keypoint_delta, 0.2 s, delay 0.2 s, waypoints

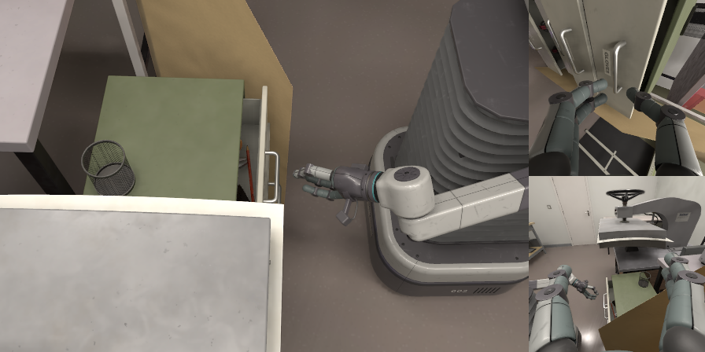R -29 533 886, -17 14 -97, -99 -3 17, 126, tips 0 -75 146, 12 74 147, -12 74 147. L 85 1025 539, -76 53 38, -56 -83 5, 26, tips 0 22 145, 12 -21 146, -12 -21 146. Camera 1157, 0 88 47, 100 0 0

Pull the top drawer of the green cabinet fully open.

R500500499499499500499501501 L484515509497499497503505499t500500500i500499500m500499500
